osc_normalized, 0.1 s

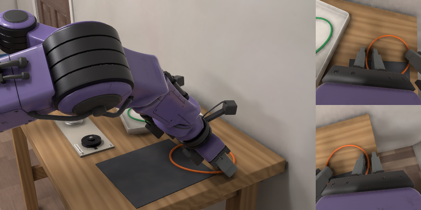R 687 -188 18, 62 -3 -79, -6 -100 0, 22. L 674 -46 18, 63 -2 -78, -2 -100 0, 22. Camera 189 -762 522, 45 79 -43, 87 -50 -1

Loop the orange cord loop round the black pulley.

[0.000, 0.000, 0.000, 0.000, 0.000, 0.000, 0.95, 0.000, 0.000, 0.000, 0.000, 0.000, 0.000, 0.95]
